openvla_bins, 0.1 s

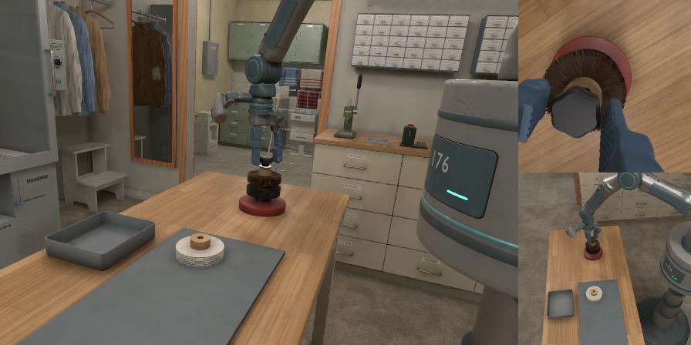R -4 -34 1015, -6 96 26, -92 4 -39, 52. Base. Camera 1202, 7 -96 -26

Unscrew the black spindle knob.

128 127 132 125 171 138 146 128 128 128
